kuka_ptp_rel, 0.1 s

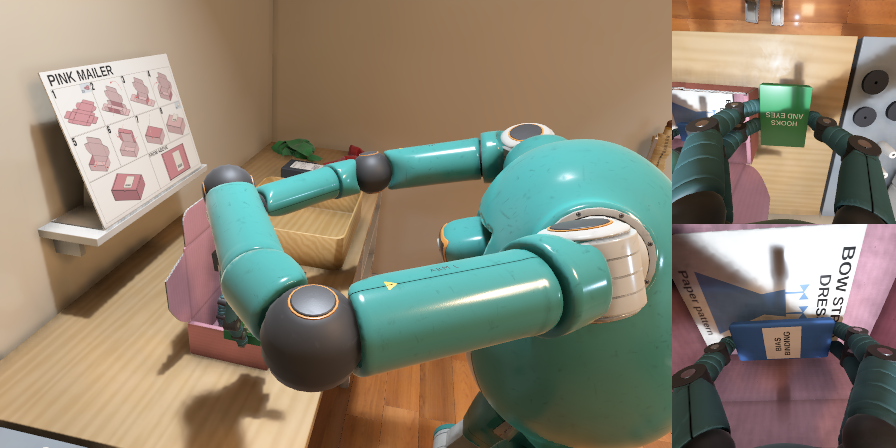R joints 87 20 -67 56 70 -82 -38, 587 -9 39, 10 0 -99, -1 100 -1, 104, tips 0 -63 145, 12 59 146, -12 59 147. L joints 84 57 -59 96 92 -98 -32, 479 184 160, -11 -2 -99, -2 100 -2, 47, tips 0 33 145, 12 -31 146, -12 -31 147. Torso joints 461. Base. Camera 239 728 635, 18 -88 -44, -97 -23 7

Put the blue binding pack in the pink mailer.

R: PTP_REL {A1 -0.11, A2 -0.12, A3 -0.03, A4 -0.30, A5 -0.07, A6 0.19, A7 -0.18}
R: GRIP(89.5)
L: PTP_REL {A1 -0.18, A2 -0.18, A3 -0.12, A4 -0.24, A5 -0.25, A6 0.21, A7 -0.15}
L: GRIP(32.4)
